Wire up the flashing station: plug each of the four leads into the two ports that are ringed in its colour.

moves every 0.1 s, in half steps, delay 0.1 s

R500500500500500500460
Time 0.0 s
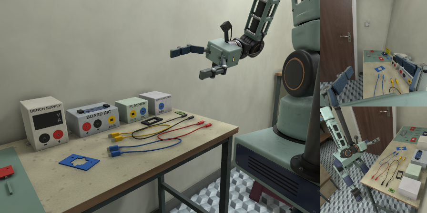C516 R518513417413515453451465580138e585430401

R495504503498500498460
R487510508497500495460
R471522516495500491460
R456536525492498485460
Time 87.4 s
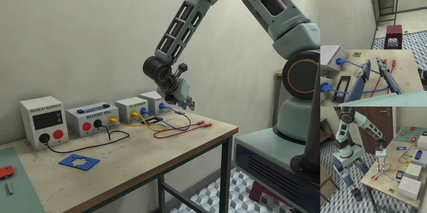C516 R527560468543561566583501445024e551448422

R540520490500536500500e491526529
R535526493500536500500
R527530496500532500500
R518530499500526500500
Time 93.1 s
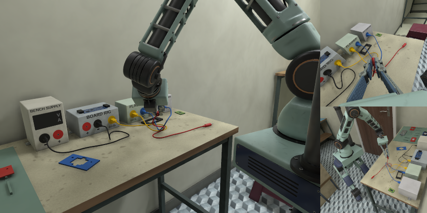C516 R493553435507560580600500491011e540447408

R407502484500462500500e486512502
R405506485500460500500e485514506
R407510489500462502500
R406514495500462502500
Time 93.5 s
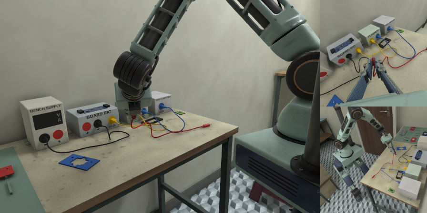C516 R472554431485560578598499520011e536450409

R407518500500462502500
R410524506500460502500
R415530513498462502500
R424534521498466502500
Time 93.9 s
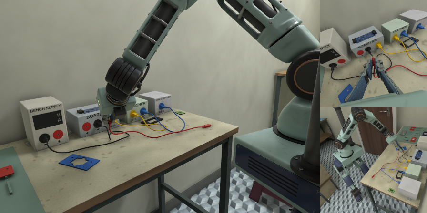C516 R452558431463560571589499547011e532455412

R437536525500470502500
R460530524500482502500
R479520519
R492510511500498500500
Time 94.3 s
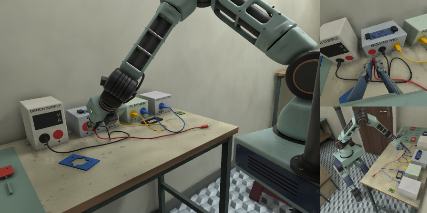C516 R438565436449560562577500564011e530461418

R497504506
hold
hold
hold
hold
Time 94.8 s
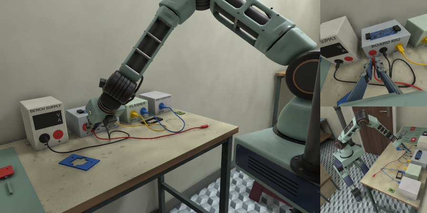C516 R437566437449560561577500564011e529462419

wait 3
R497500506
R494500511
R494502511498500500500
R493500509
